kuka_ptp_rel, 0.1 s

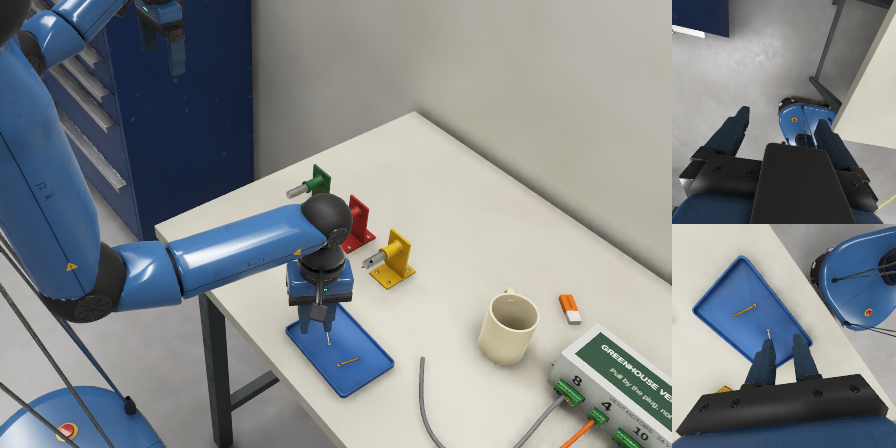R joints 12 -1 93 0 -92 -71, 421 -289 52, 0 1 -100, -85 52 1, 26. L joints 13 18 97 0 -115 -13, 517 315 207, 0 0 -100, 0 -100 0, 94. Torso joints 801. Base. Camera -35 -777 900, 51 52 -69, 76 -65 7

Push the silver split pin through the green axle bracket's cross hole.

R: PTP_REL {A1 1.18, A2 0.65, A3 -1.42, A4 -0.15, A5 0.92, A6 -1.42}
